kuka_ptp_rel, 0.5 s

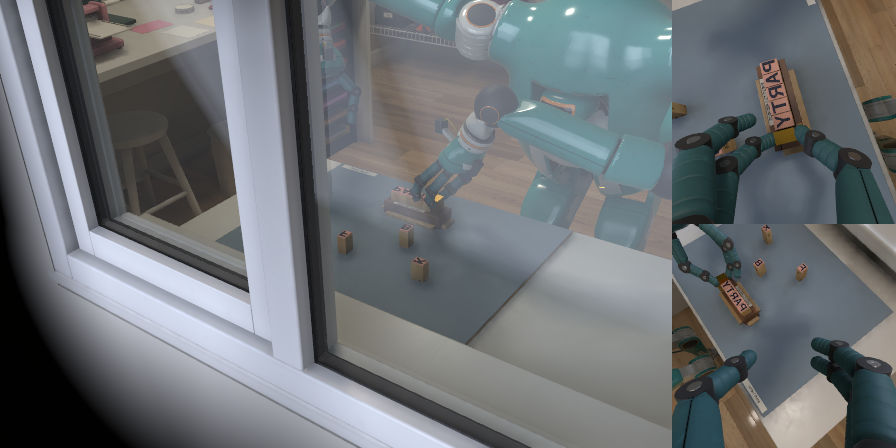R joints 89 114 -52 111 126 -63 55, 493 -344 931, 29 41 -86, 82 -57 1, 59, tips 0 -39 146, 12 38 147, -12 38 147. L joints 101 34 -52 96 -97 80 -120, 488 -106 827, -3 -48 -87, -95 30 -14, 28, tips 0 19 146, 12 -38 147, -12 -14 147. Torso joints 330. Camera 1596 551 1521, -67 -55 -50, -61 79 -5

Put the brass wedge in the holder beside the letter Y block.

R: GRIP(60.4)
L: PTP_REL {A1 -0.77, A2 -0.21, A3 -0.59, A4 -0.13, A5 -0.74, A6 -0.78, A7 -0.32}
L: GRIP(13.9)
